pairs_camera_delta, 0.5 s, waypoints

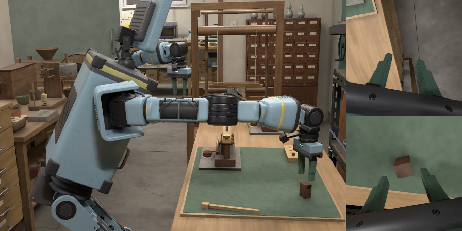R 461 202 1542, 3 97 24, -26 -23 94, 55. L 32 -114 2181, 3 97 25, -87 -10 49, 41. Base. Camera 671, -3 -97 -24

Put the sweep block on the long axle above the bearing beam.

R: position x=+1 y=+50 z=+12 rotation rx=-0.7 ry=-0.1 rz=+0.2 | L: position x=+0 y=+0 z=+0 rotation rx=+0.0 ry=-0.5 rz=-0.1 | base forward=+0 left=+0 turn_left=+0.0
